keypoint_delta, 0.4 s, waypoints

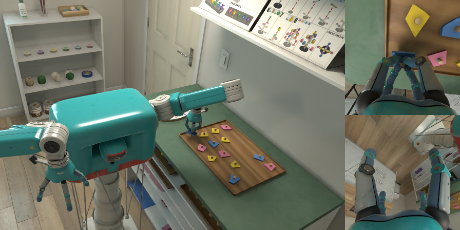R -278 772 650, 0 100 0, 87 0 49, 126, tips 0 -73 123, 72 0 123, 0 72 123, -72 0 123. L 206 1032 1359, -1 100 1, 100 1 -8, 6, tips 0 9 122, 9 0 123, 0 -10 122, -10 0 123. Base. Camera 1094, 5 57 82, 100 -9 0

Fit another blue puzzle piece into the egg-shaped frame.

R500500500i500500500m500500500r500500500 L457471576494500505508501494t500489493i482500489m500516491r518500490 B500500500
